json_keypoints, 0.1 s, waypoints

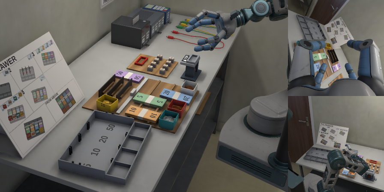R 409 -58 298, 57 77 -31, 81 -59 3, 92, tips 0 -54 157, 57 0 158, 0 57 158, -57 0 158. Camera -261 1213 909, 49 -69 -53, -80 -60 4
{"arm": {"points": [340.9, -149.8, 334.6, 363.4, -25.1, 296.4, 454.2, -90.8, 299.6], "thumb": [0.0, -53.7, 157.4], "index": [57.4, 0.0, 157.6], "middle": [0.0, 57.4, 157.6], "ring": [-57.4, 0.0, 157.6]}}

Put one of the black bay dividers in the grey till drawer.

{"arm": {"points": [344.1, -151.7, 330.0, 373.2, -31.0, 292.6, 452.2, -89.0, 295.6], "thumb": [0.0, -45.6, 157.4], "index": [49.0, 0.0, 157.6], "middle": [0.0, 49.0, 157.6], "ring": [-49.0, 0.0, 157.6]}}
